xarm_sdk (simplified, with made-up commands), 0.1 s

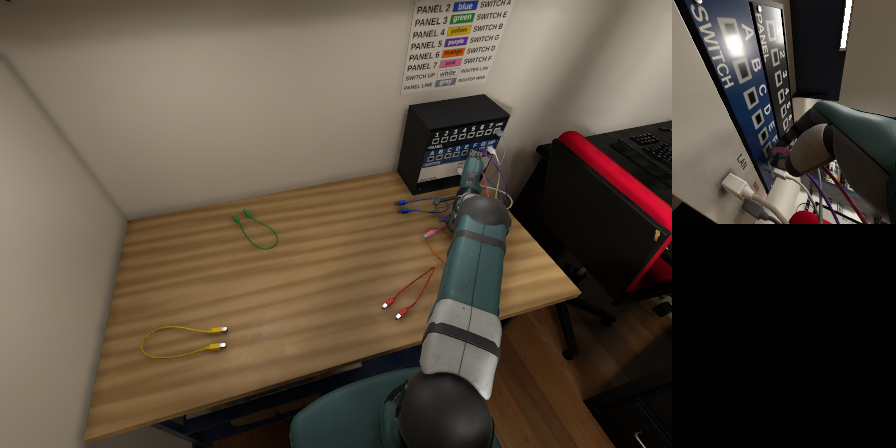R 699 -485 954, 75 -65 -9, 12 0 99, 1, tips 15 35 124, 16 57 125, 7 45 63. Base. Head -15 49. Camera 14 153 1562, 64 -17 -75, -26 -97 0
arm.set_servo_cartesian([698.7, -484.7, 953.6, 95.2, 4.3, 49.3])
arm.set_gripper_position(7)
arm.move_thumb(15.2, 35.3, 123.8)
arm.move_index(16.3, 57.1, 124.7)
arm.move_middle(6.5, 45.1, 62.7)
base.move(0.0, 0.0, 0.0)
head.move(-14.8, 48.7)

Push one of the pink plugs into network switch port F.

arm.set_servo_cartesian([696.1, -484.7, 951.4, 95.4, 4.4, 49.3])
arm.set_gripper_position(0)
arm.move_thumb(16.2, 46.6, 120.0)
arm.move_index(17.9, 45.1, 120.8)
arm.move_middle(6.5, 45.1, 62.6)
